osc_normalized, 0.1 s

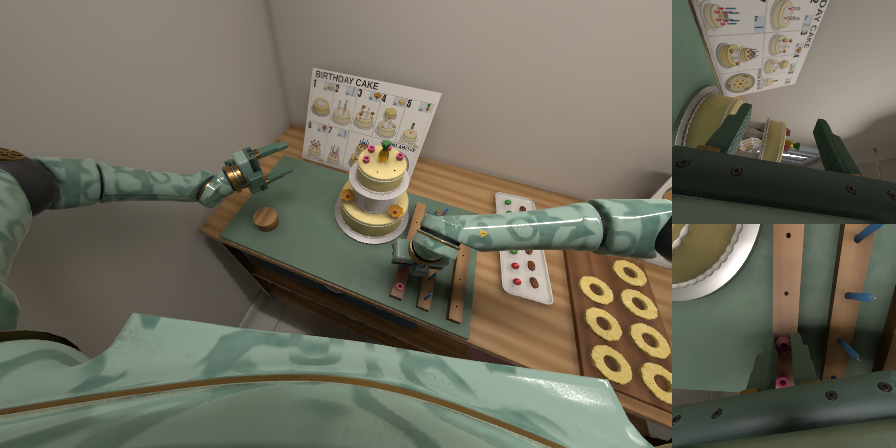R 358 -147 61, 14 1 -99, -1 -100 -1, 17. L 569 206 195, 63 -78 1, 0 1 100, 72. Base. Camera 112 9 613, 53 7 -84, 12 -99 0

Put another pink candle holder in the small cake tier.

[0.025, 0.018, 0.126, 0.000, 0.000, 0.000, 0.73, 0.000, 0.000, 0.000, 0.000, 0.000, 0.000, -0.31, 0.000, 0.000, 0.000]
